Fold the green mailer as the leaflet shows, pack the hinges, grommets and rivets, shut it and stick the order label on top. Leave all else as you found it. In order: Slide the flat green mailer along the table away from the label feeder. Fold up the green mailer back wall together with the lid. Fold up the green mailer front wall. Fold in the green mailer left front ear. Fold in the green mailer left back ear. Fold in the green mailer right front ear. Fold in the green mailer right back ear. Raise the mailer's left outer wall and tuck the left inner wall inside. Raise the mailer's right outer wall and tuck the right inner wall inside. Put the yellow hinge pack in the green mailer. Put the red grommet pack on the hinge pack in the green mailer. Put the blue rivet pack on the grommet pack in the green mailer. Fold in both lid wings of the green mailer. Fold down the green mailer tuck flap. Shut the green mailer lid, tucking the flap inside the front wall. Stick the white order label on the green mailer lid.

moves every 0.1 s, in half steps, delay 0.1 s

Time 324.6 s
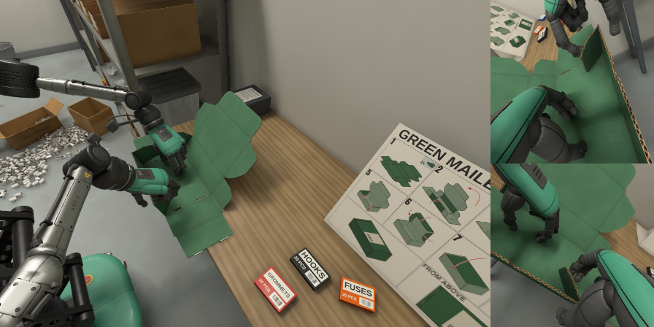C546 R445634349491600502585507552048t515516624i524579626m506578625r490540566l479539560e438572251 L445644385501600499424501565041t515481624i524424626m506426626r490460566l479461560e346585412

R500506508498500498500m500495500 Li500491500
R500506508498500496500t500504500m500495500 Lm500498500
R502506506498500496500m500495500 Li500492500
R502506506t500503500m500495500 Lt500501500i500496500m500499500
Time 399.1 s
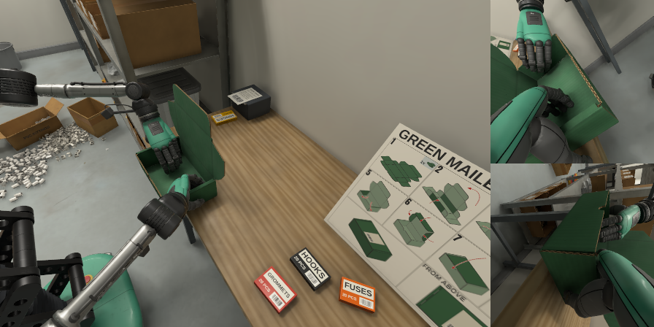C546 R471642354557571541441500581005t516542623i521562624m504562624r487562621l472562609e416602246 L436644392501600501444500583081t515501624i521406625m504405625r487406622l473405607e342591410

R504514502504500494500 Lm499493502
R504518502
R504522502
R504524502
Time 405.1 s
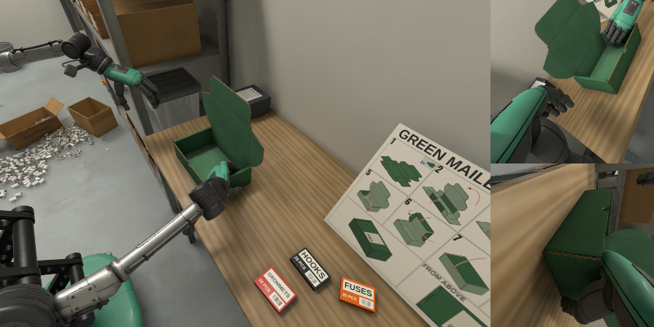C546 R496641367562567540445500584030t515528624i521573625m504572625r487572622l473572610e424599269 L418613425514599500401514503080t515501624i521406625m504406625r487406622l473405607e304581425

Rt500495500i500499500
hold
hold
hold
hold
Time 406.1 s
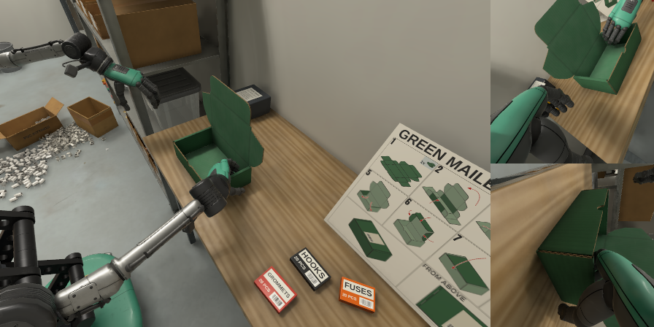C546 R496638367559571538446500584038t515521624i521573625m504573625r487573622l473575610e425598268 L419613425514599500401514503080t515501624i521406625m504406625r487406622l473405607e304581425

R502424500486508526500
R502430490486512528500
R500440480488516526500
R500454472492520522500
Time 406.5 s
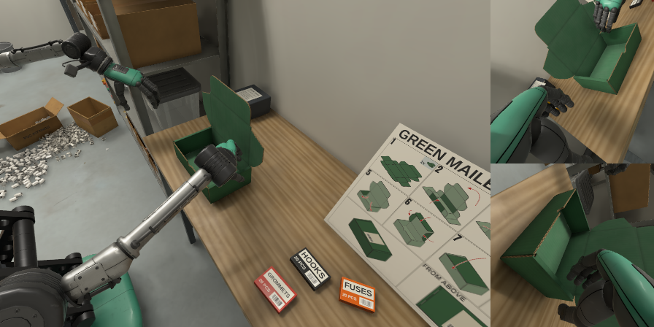C546 R496624365547584527452498588038t515521624i521573625m504573625r487573622l473575610e431590271 L418613425514599500401514503080t515501624i521406625m504406625r487406622l473405607e304581425

R500466470494520518500
R498474474494518514500
R498480482496512510500
R500490490498506506500
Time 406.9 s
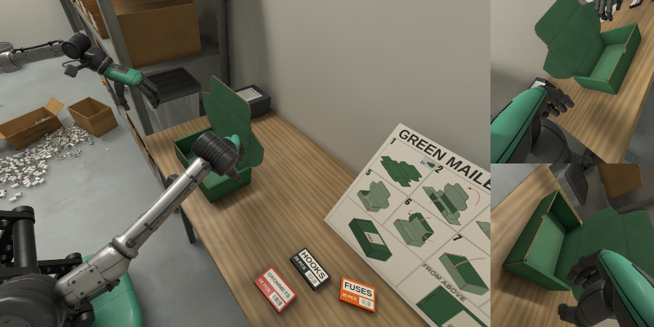C546 R495617359539591517466497594038t515521624i521573625m504573625r487573622l473575610e433587267 L418613425514599500401514503080t515501624i521406625m504406625r487406622l473405607e304581425

hold
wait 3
R498500500
R496498500
hold
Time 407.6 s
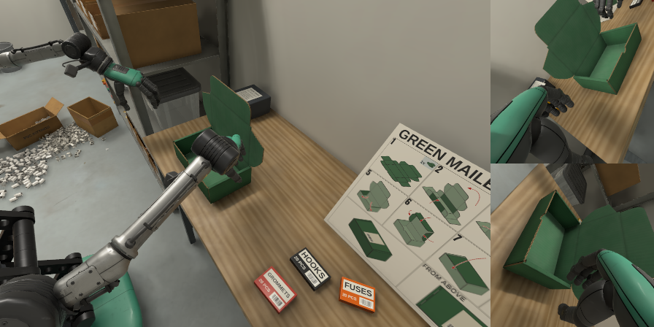C546 R495617359538591517466497594038t515521624i521573625m504573625r487573622l473575610e434587267 L419613425514599500401514503080t515501624i521406625m504406625r487406622l473405607e304581425

R498498500
hold
hold
R496498486502510508500 L490502492502512500500
R490496474506522516500 L482502484506524500500
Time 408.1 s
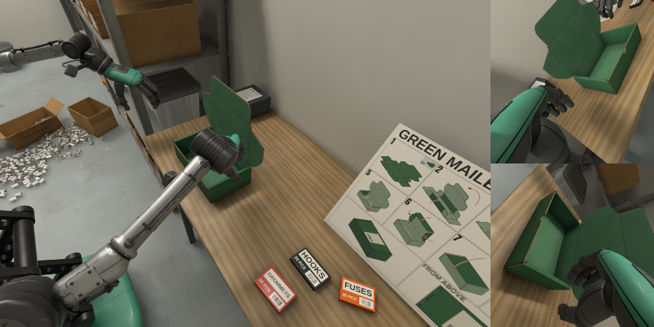C546 R495616358536592516469496595038t515521624i521573625m504573625r487573622l473575610e433587266 L418613424514599500401514506080t515501624i521406625m504406625r487406622l473405607e304581425

R486496466508528520500 L478502480508530500500
R486496462508530520500 L476504478508534500500
R488496462510530522500 L476506480508534500500
R486496464510530522500 L476504480508534500500
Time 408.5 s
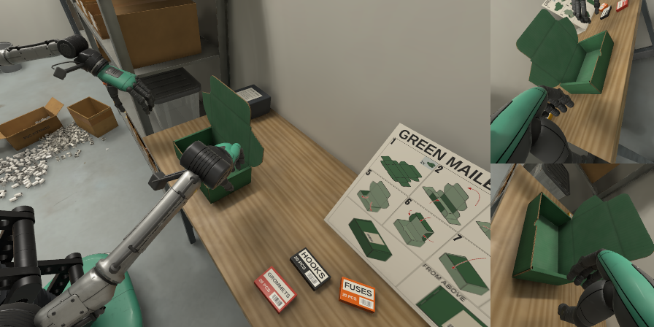C546 R491616350525595516491486599038t515521624i521573625m504573625r487573622l473575610e430590257 L413614420514599503405513530080t515501624i521406625m504406625r487406622l473405607e300579426

R486496462508530522500 L478504480508532502500
R486496462508528522500 L480504484506528502500
R486498462508528522500 L484502486504524502500
R486498462508530522500 L488502490504518500500
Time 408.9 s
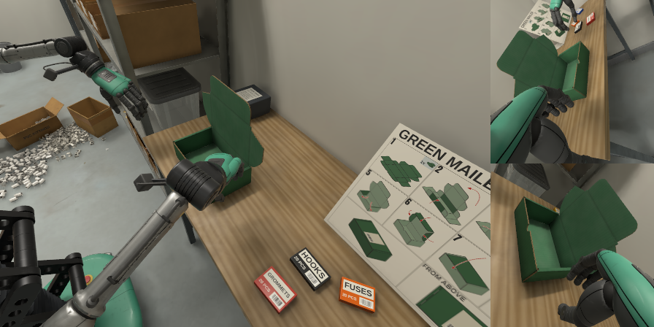C546 R488615342513597518515480597038t515521624i521573625m504573625r487573622l473575610e426592248 L409615416515599505414510550080t515501624i521406625m504406625r487406622l473405607e299578426

R486498462508530522500e482498456 L494500494502510500500
R486498462508530522500
R488496464508528520500
R488498468508526518500
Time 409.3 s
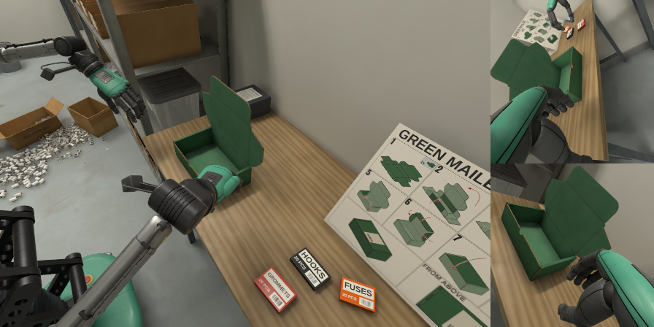C546 R485615334502597523539478590038t515521624i521573625m504573625r487573622l473575610e422592239 L408615416515599505416510553080t515501624i521406625m504406625r487406622l473405607e299578426

R490498474506520516500
R492500480504514512500 L498500500
R496498490502508508500
L500500500
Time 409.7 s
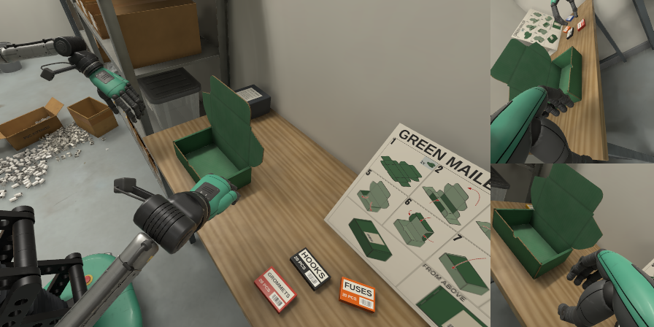C546 R483615330496596526550479584038t515521624i521573625m504573625r487573622l473575610e419592235 L408615416515599505416510553080t515501624i521406625m504406625r487406622l473405607e299578426

hold
hold
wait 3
L500496498
hold
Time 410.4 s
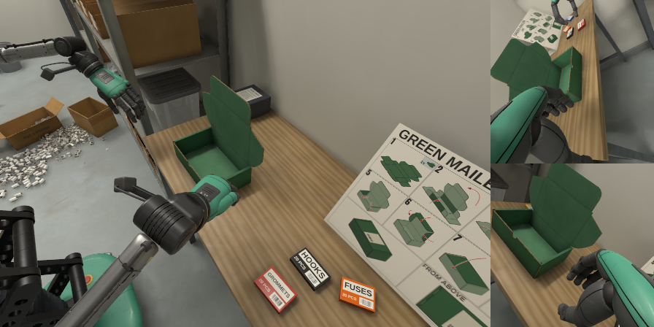C546 R483614330496596526551479584038t515521624i521573625m504573625r487573622l473575610e419592235 L408615415515599505416510553080t515501624i521406625m504406625r487406622l473405607e299578426

L500498500
hold
hold
B502500500
B507499500
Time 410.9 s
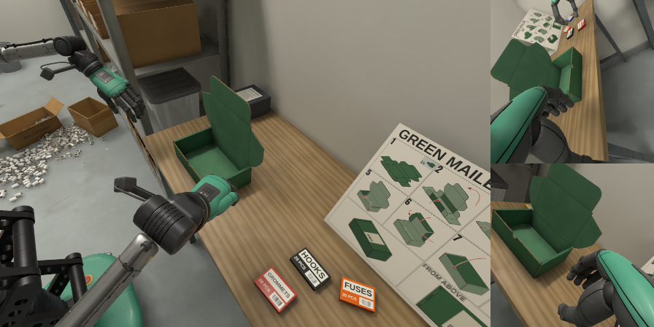C546 R483614330496596526551479584038t515521624i521573625m504573625r487573622l473575610e419592235 L408614415515599505416510553080t515501624i521406625m504406625r487406622l473405607e299578426

B515498500
R504504500500500500500 B523497500
B529496499
B534495499
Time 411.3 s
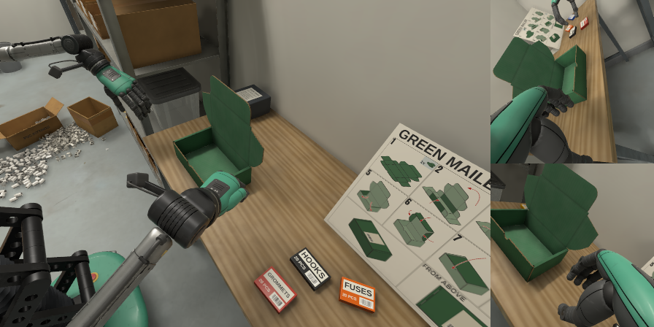C546 R489614333496596527551479584038t515521624i521573625m504573625r487573622l473575610e424592237 L414614418515599505416510553080t515501624i521406625m504406625r487406622l473405607e304578428

R502500502 B537494499
B539494500
B538495500
B536495500
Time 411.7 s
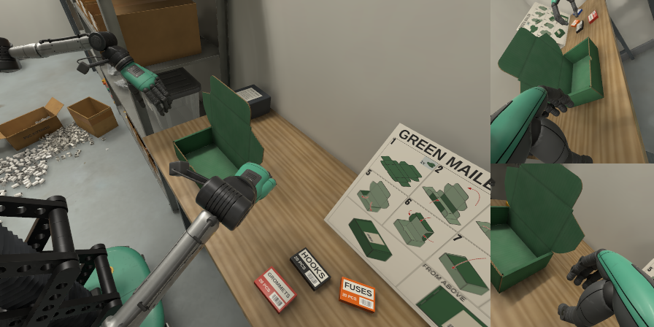C546 R506615341496596527551479584038t515521624i521573625m504573625r487573622l473575610e442592246 L431614426515599505416510553080t515501624i521406625m504406625r487406622l473405607e322578437

R498498500 B532495499
B527496499
B520497500
B513498500
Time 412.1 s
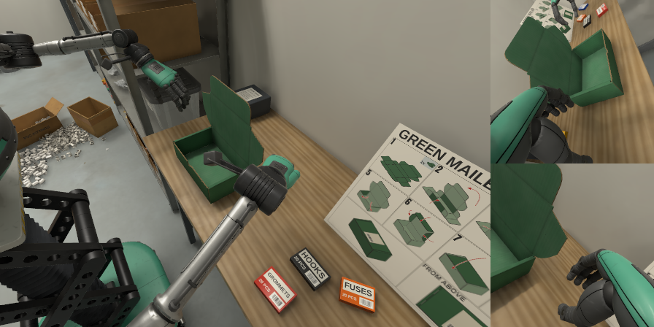C546 R517615346496596526551479583038t515521624i521573625m504573625r487573622l473575610e453592250 L443615431515599505416510554080t515501624i521406625m504406625r487406622l473405607e333578442

hold
hold
hold
hold
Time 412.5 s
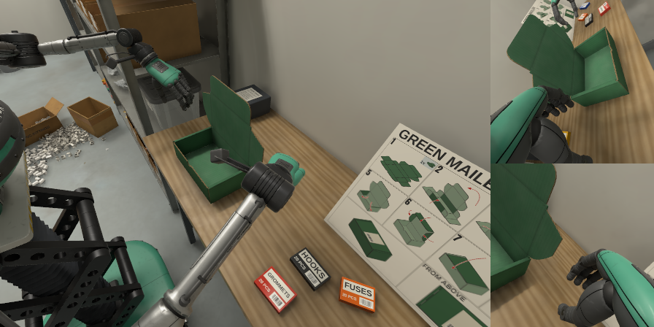C546 R517614346496596527551479583038t515521624i521573625m504573625r487573622l473575610e454592251 L443614432515599505416510554080t515501624i521406625m504406625r487406622l473405607e334578443

hold
hold
hold
Lt500503501i501496501m501498501r500508500l500502501
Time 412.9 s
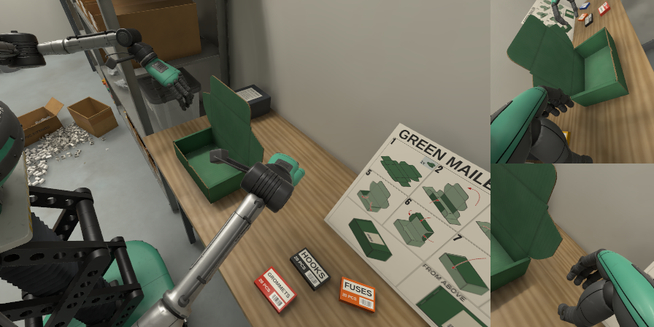C546 R518615346496596526551479583038t515521624i521573625m504573625r487573622l473575610e454592251 L443615432515599505416510554080t515501624i521406625m504406625r487406622l473405607e334578443

Lt500507500i502492500m501494500r500530491l502523503
Lt500509499i502492500m502490500r502552464l506549490
Lt500508499m502491500r503543448l506553463
Li501496499r502521460l504531454
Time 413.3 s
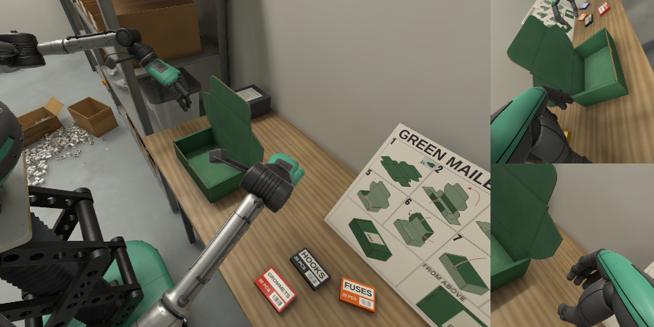C546 R518614346496596527551479583038t515521624i521573625m504573625r487573622l473575610e454592251 L443614432515599505416510554096t515510623i523396625m506396626r489457588l478454596e334578443

Ll500507467
Ll500498488
Lr500500498l501499497
Lr500500498l501500498
Lr500500498
Lr500500498l500500498
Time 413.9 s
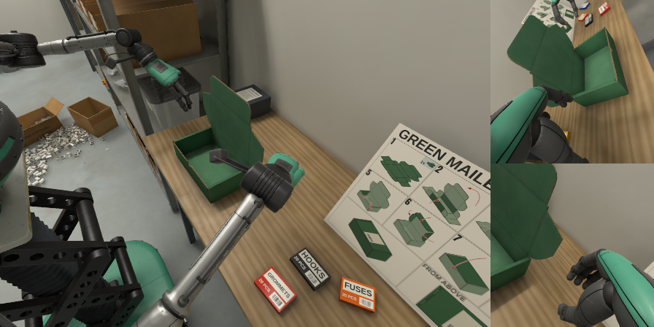C546 R518614346496596527551479583038t515521624i521573625m504573625r487573622l473575610e454592251 L443614432515599505416510554096t515512623i524395624m506394626r490460568l479462561e334578443

Lr500500498
hold
L500498500t500493502i500502501m500501500r500499499l500499499
L508474506500504500500t500490502i500508501m500506500
L520442512502508500500i500512501m500511499l500500499
L530418518504512500500t500495500i500505500m500511499
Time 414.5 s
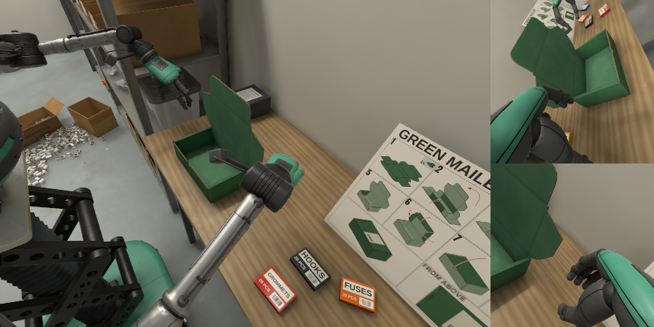C546 R518614346496596527551479583038t515521624i521573625m504573625r487573622l473575610e454592251 L444611433515599505417510555091t515505625i524401626m506398626r490460566l479461560e335578443

L536410522504514500500t500497500i500503500m500504500
L548416531504518500500t500497500i500502500m500503501
L560428537506524500500t500495501i500504500m500504500r500500499
L572460545508530500500t499500500i500500499m500501500
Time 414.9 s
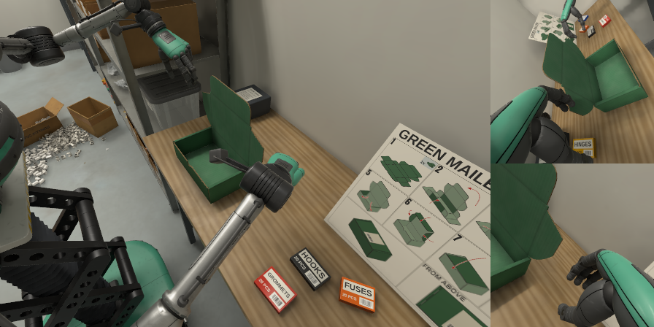C546 R518614346496596526551479583038t515521624i521573625m504573625r487573622l473575610e454592251 L453593438516599506425508565079t515500625i524406626m506406626r490460566l478461560e348576445

L577494549510532500500t500495500i500502500m500502500
L574530545508532500500t500485500i499507501m500506500r500500497l501499498
L564558541508528500500t500501499i500500501m500499500r500500501l501500500
L550582535508522500500i500498500r500500501l500500501
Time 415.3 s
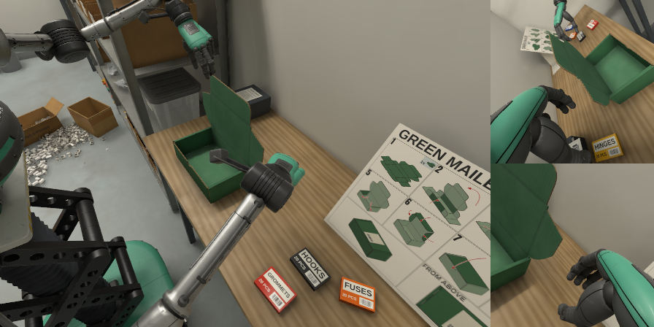C546 R518615346496596526551479583038t515521624i521573625m504573625r487573622l473575610e454592251 L471596448517598507444504583064t515490625i523411626m506411625r490460564l479461558e376570440

L538592526506516500500m500496500
L530596522506512500500
L526596518506510500500t500501500
L516590512504508498500
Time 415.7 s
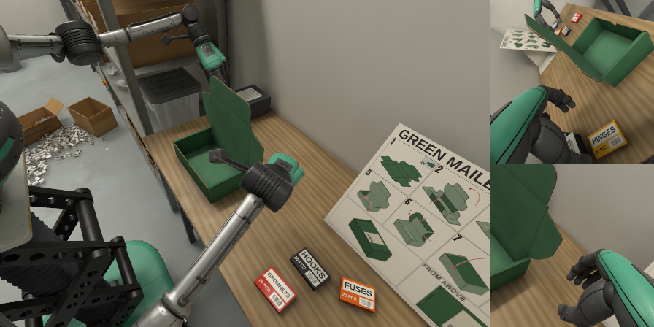C546 R518614346496596526551479583038t515521624i521573625m504573625r487573622l473575610e454592251 L478615453518598509453500588077t515499624i524408626m506407625r490460566l478461560e389569432

L506582506
L500572504502500498500
L500560502504498498500
L500538502504498498500
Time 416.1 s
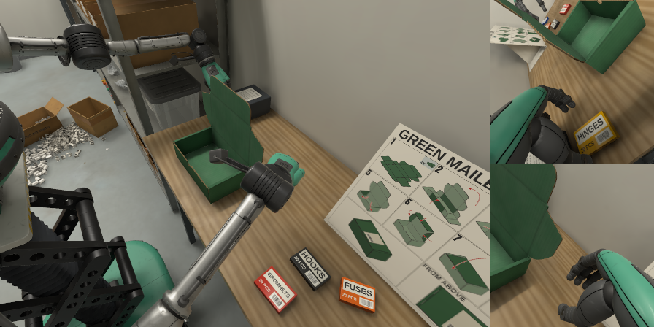C546 R518614346496596526551479583038t515521624i521573625m504573625r487573622l473575610e454592251 L479629454519598510454500589077t515499624i524408626m506407625r490460566l478461560e393570428

hold
hold
hold
L498500500
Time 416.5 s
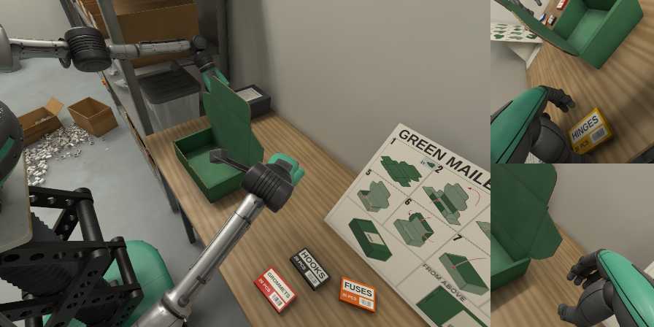C546 R518614346496596527551479583038t515521624i521573625m504573625r487573622l473575610e454592251 L479633454520597511454499589077t515499624i524408626m506407625r490460566l478461560e394571427

R496500498 L496500498 B501500500
R490500496 L490500494 B504499500
R484498492 L484500492 B508499500
R482500492 L482500492 B511499500
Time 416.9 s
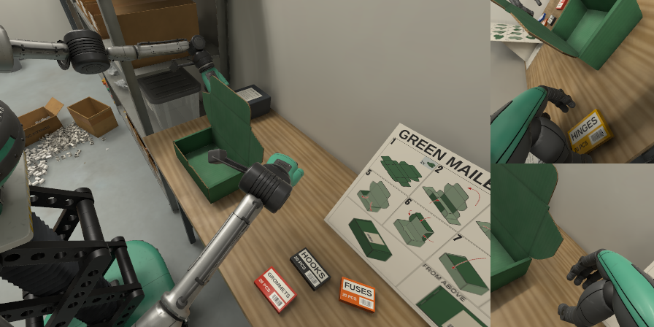C546 R517614346496596527551479583038t515521624i521573625m504573625r487573622l473575610e454591250 L478633453520597511454499589077t515499624i524408626m506407625r490460566l478461560e390575430

R482500492 L482500492e458518520 B513498500
R480500492 L482500492 B512498500
R484500492 L484500490 B509499500
R490500494 L488498492 B505499500
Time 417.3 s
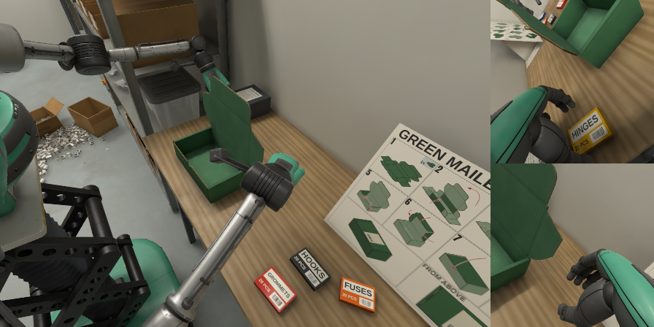C546 R518615346496596527551479583038t515521624i521573625m504573625r487573622l473575610e456591248 L480633454519597511454499589077t515499624i524407626m506407625r490460566l478461560e387578436

R492496496
hold
hold
hold
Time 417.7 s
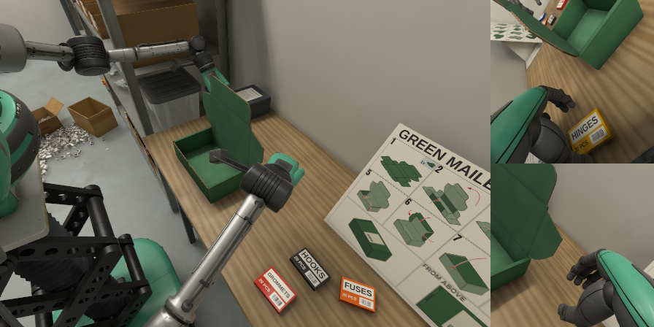C546 R518614346496596527551479583038t515521624i521573625m504573625r487573622l473575610e456590248 L479633453520597511454499589077t515499624i524408626m506407625r490460566l478461560e387579436

hold
L500520502498500502500
L500536502
L500540500
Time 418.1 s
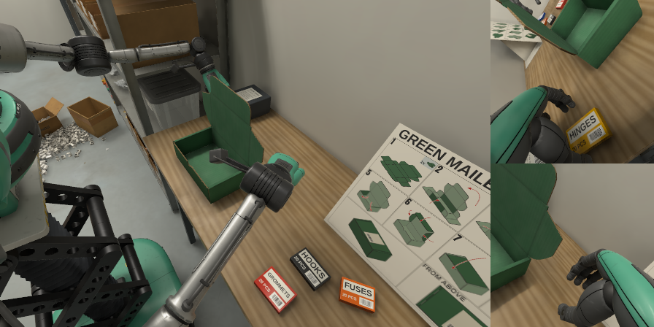C546 R518614346496596526551479583038t515521624i521573625m504573625r487573622l473575610e456590248 L479636454519598510454500589077t515499624i524408626m506407625r490460566l478461560e388579435

L500536502
L500534500500500500500
L500530500
L500518500
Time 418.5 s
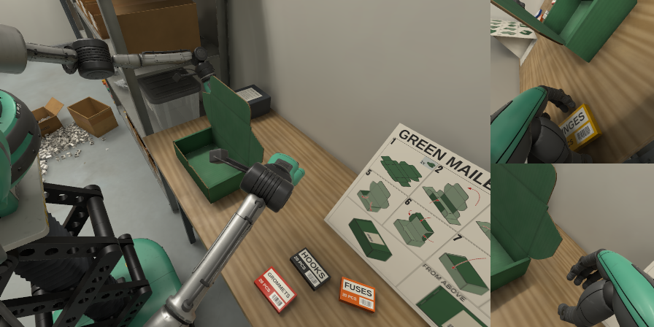C546 R518614346496596526551479583038t515521624i521573625m504573625r487573622l473575610e456590248 L479643454519598510454500589077t515499624i524407626m506407625r490460566l478461560e391580432

hold
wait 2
Lt500494500i500504500m500505500
L500506500
Lt500494500i500505500m500505500
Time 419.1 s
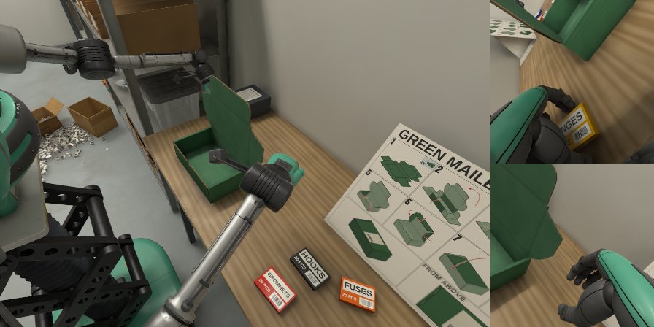C546 R518614346496596527551479583038t515521624i521573625m504573625r487573622l473575610e456590248 L479644454519598509454501589075t515498624i523407625m506408625r490460566l478461560e392580432

Lt500495500i500506500m500505500
Lt500495500m500505500
Lt500495500i500506500m500505500
Lt500495500i500507500m500505500
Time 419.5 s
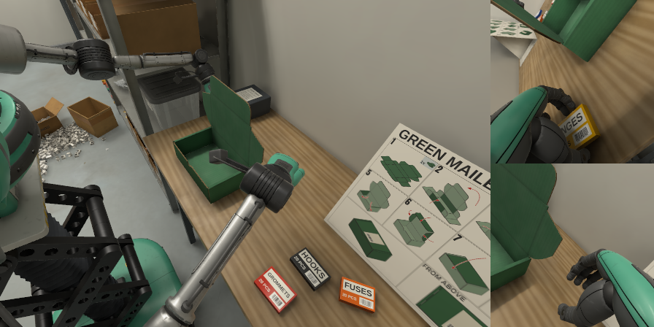C546 R518614346496596527551479583038t515521624i521573625m504573625r487573622l473575610e456590248 L480644453519598509454501589062t515490624i523409625m506416625r490460566l478461560e393580431

Lt500496500m500505500
Lt500496500i500507501m500505500
Lt500501500i501507501m500500499
hold
Li500505500
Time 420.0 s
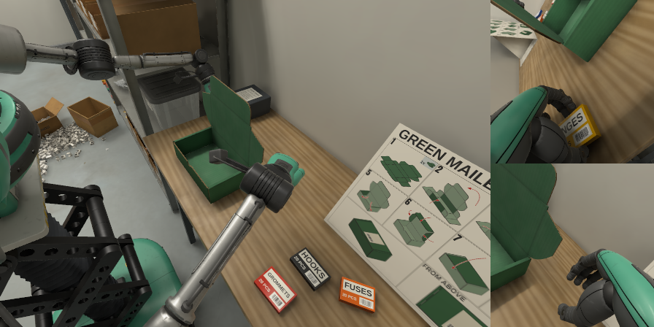C546 R518614346496596527551479583038t515521624i521573625m504573625r487573622l473575610e456590248 L480644453519598509454501589058t515488624i524412625m506419625r490460566l478461560e393580431

Li500505500
hold
Li500505500
hold
Li500506500
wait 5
Li500501500
Lt500495500i500503500m500502500l501500499
Lt500490500i500506501m500504500r500500497l501500497
Lt501487499i500508501m500506500
Li500509500m500506499r500500497l501500497
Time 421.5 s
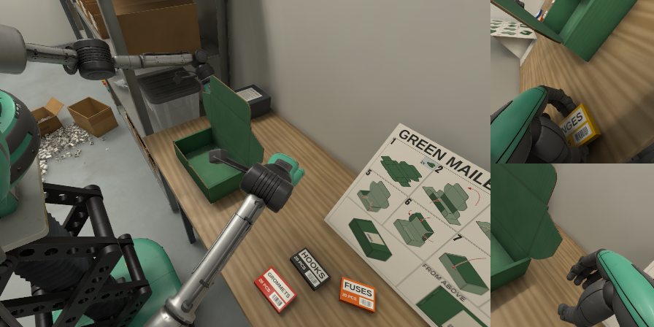C546 R518614346496596527551479583038t515521624i521573625m504573625r487573622l473575610e456590248 L480644453519598509454501589054t515485625i523413625m506419625r490460564l479461558e393580431

Li500510499m500509498r500500497l501500497
Lt499490498m500511498
Lt499489498m500511498r500500497l500500498
Li500505500r500500497l500500498
hold
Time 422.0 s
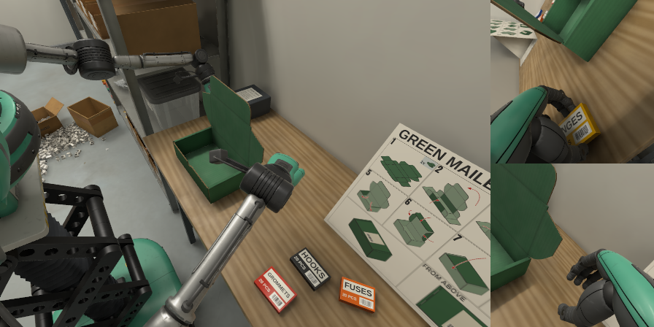C546 R518614346496596527551479583038t515521624i521573625m504573625r487573622l473575610e456590248 L480644453519598509454501589051t516484624i523418625m506420625r490460561l479461555e393580431

Lr500499497l500499498
hold
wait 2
L498494504t499488498r499499499l500499499
L498470504
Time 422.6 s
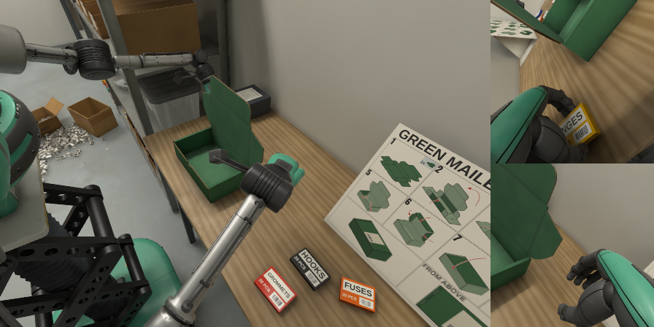C546 R518614346496596527551479583038t515521624i521573625m504573625r487573622l473575610e456590248 L480644453519598509454501589051t516484624i523418625m506420625r490459557l479460552e393580431

L500442502
L500422500r500498499l500499500
L498410498
L498406496
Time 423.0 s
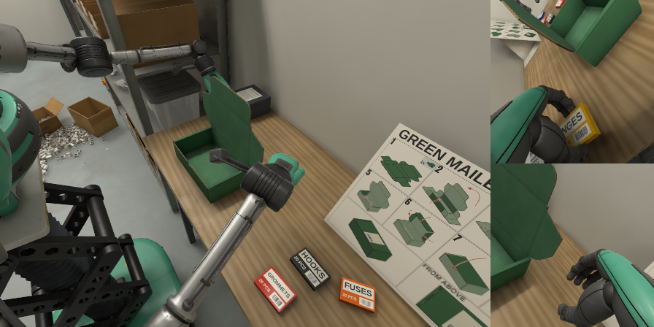C546 R518614346496596526551479583038t515521624i521573625m504573625r487573622l473575610e456591248 L479634454519598510454500589050t515485624i523419625m506420625r490458556l478459551e389579435

L490406490e474478526
L478404482
L466402472
L456404464498498500500
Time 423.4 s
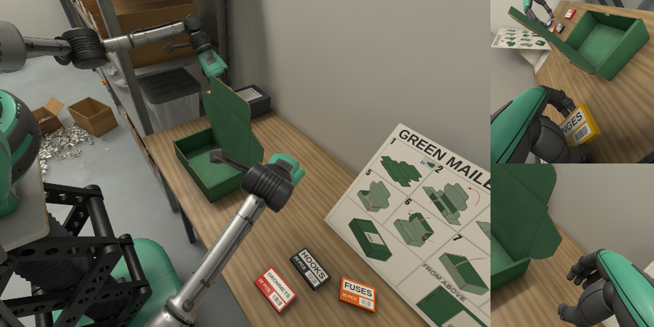C546 R518614346496596527551479583038t515521624i521573625m504573625r487573622l473575610e456590248 L476611451519598511454499589050t515485624i523419625m506420625r490457556l478458551e380574442

L454408454
L455416440498496500500
L461444422498496502500
L469484406498494502500
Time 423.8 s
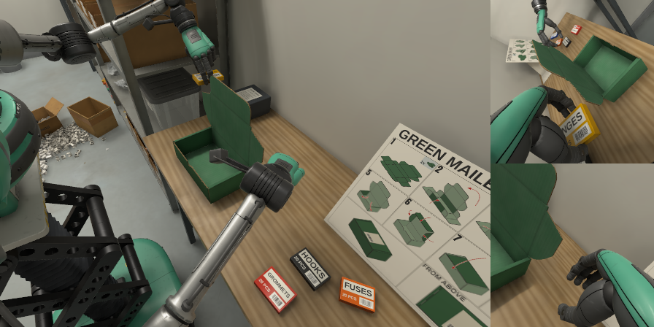C546 R518614346496596527551479583038t515521624i521573625m504573625r487573622l473575610e456590248 L466593440519598511452500588050t515485624i523419625m506420625r490457556l478458551e371574446

L475524402498492500500e460522500
L477554408500492500500e458528496
L475572418498494500500e460532492
L475580428498494500500
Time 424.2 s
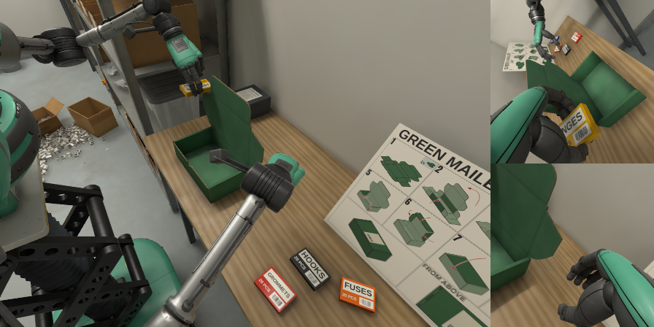C546 R518614346496596527551479583038t515521624i521573625m504573625r487573622l473575610e456590248 L460599421518598512447499585050t515485624i523419625m506420625r490457556l478458551e362579445

L477576438
L481566448500498500500
L484552458500498500500
L486540466500498500500
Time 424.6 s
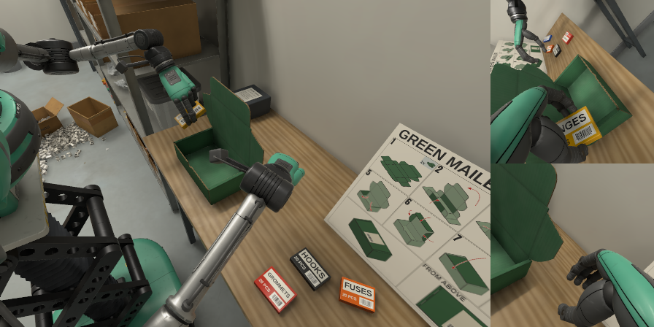C546 R518614346496596527551479583038t515521624i521573625m504573625r487573622l473575610e456590248 L456613410517598512445500583050t515485624i523419625m506420625r490457556l478458551e357584443

L490524478500498500500
L496510490
hold
hold
